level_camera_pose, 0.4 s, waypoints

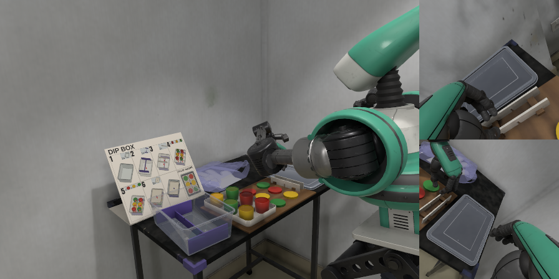R 560 343 1238, 0 100 1, -66 -1 75, 96, tips 15 -12 123, 21 106 124, 4 106 125, -13 107 122, -28 104 102. L 291 461 1245, 0 100 -1, -75 -1 -66, 15, tips 15 -32 125, 24 -62 125, 6 -62 126, -10 -40 66, -22 -39 59. Base. Camera 1341, -1 24 97, 100 5 0
R640586559500600501434499575096t500500500i500500500m500500500r500500500l500500500 L573615561500600499425499434015t500500500i500500500m500500500r500500500l500500500 B500500500

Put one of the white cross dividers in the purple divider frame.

L572628561499600500425499434015
